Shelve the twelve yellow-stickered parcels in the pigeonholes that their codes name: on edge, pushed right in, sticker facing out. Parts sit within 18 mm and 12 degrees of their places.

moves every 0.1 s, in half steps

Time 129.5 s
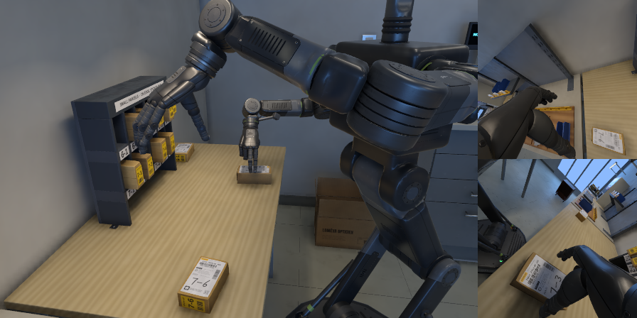C523 R513635549500600500489500401096t515488623i523606624m506606625r490540566l478540559e587586581 L469552396500600500594500533096t515512623i521394624m504394625r487393622l472396602e551528356

R502544500502502500500
R502540498
R502530498
R500516498
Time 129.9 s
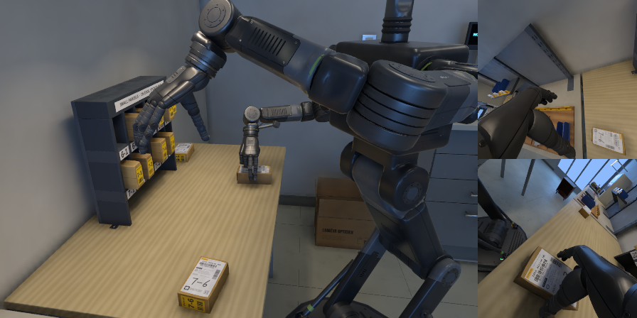C523 R513643549500600501488501401096t515488623i523606624m506606625r490540566l478540559e587588579 L469552396500600500594500533096t515512623i521394624m504394625r487393622l472396602e551528356

R500506500
R500500500
hold
hold
Rt500505501i500494501m500494500
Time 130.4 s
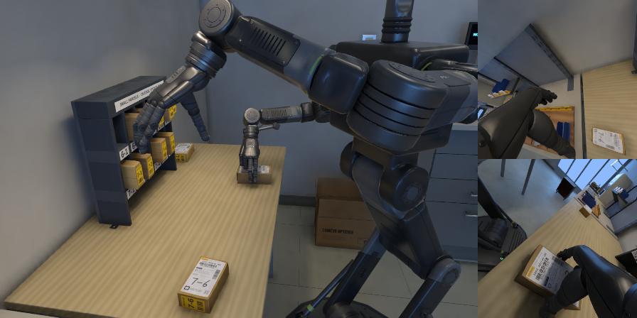C523 R513644549500600501488501401096t515488623i523605624m506606625r490540566l478540559e587588579 L469552396500600500594500533096t515512623i521394624m504394625r487393622l472396602e551528356

Rt500511501i500489501m500488500
Rt500511501i501488500m500487500
Rt500513500i501489500m500487500
Rt500512500i500488500m500488500
